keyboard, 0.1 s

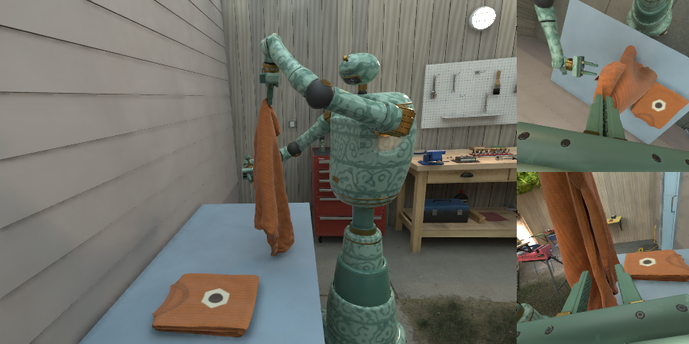R -44 390 1324, 16 13 -98, -99 0 -16, 37. L 46 7 1163, -10 94 32, 8 33 -94, 3. Base. Camera 723, -2 25 97, 100 7 0

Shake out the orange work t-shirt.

R> a5 r1 s6 k1 q1 x3 L> x3
